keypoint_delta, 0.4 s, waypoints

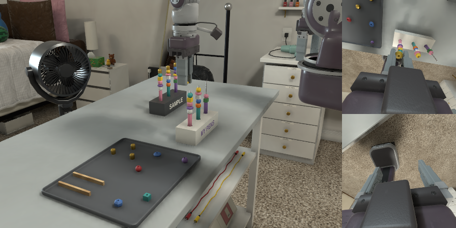R 460 208 1104, 0 100 0, 72 0 69, 94. L 35 235 902, 0 100 -1, 47 1 88, 19. Base. Camera 1206, -1 35 94, 100 1 0

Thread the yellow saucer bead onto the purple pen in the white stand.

R500500500 L551500581498501498502501506 B500500500
